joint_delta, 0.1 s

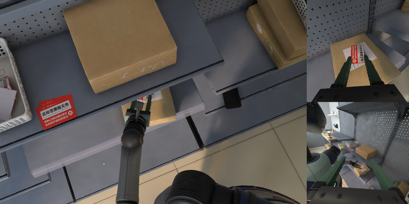R joints 70 28 -6 120 -63 83 4, 286 -63 682, -5 98 -21, 100 5 0, 80. L joints -35 19 28 105 -139 26 -12, 343 494 99, 79 21 -58, 26 -97 0, 38. Torso joints 331. Camera 5 281 1245, 28 14 -95, 39 -92 -2

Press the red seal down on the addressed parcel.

L426460521581504484496532
